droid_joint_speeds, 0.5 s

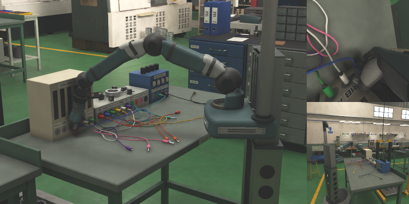R joints 9 59 65 39 -84, 720 -141 32, 8 -62 -78, 38 74 -55, 1, tips 22 35 105, 18 58 109, 7 46 62. Torso joints 665. Base. Camera 294 1942 767, 4 -96 -28, -100 -4 0

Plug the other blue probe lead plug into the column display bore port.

[-0.01, -0.02, 0.03, 0.00, 0.01, 0.85, -0.008, -0.015, 0.003, -0.003, 0.021, -0.002, -0.002, -0.004, 0.024, 0.000, 0.000, 0.000, -0.002]
